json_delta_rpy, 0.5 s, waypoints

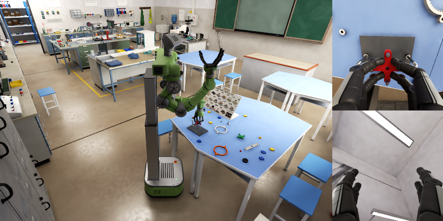R 325 -240 927, -9 -8 99, -99 -8 -9, 126, tips 18 -74 147, 18 74 147, -18 74 147, -18 -74 147. L 368 114 104, -2 -3 -100, 63 -78 1, 10, tips 18 13 145, 18 -13 145, -18 -13 145, -18 13 145. Base. Camera 9 -1520 1233, 1 86 -51, 100 -1 0

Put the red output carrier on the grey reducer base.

{"right": {"position": {"x": -0.4, "y": -0.1, "z": 0.1}, "thumb": {"thumb_x": 0.0, "thumb_y": 0.1, "thumb_z": 0.0}, "index": {"index_x": 0.0, "index_y": -0.1, "index_z": 0.1}, "middle": {"middle_x": 0.0, "middle_y": -0.1, "middle_z": 0.1}, "ring": {"ring_x": 0.0, "ring_y": 0.1, "ring_z": 0.1}}, "left": {"position": {"x": -0.1, "y": -0.2, "z": -56.9}, "rotation": {"roll": 0.2, "pitch": -0.6, "yaw": 0.5}, "grip": 0.00, "thumb": {"thumb_x": 0.0, "thumb_y": -14.2, "thumb_z": -6.6}, "index": {"index_x": 0.0, "index_y": 20.7, "index_z": -9.7}, "middle": {"middle_x": 0.0, "middle_y": 20.8, "middle_z": -9.7}, "ring": {"ring_x": 0.0, "ring_y": -20.7, "ring_z": -9.7}}, "base": {"forward": 0.4, "left": 0.5, "turn_left": -0.1}}
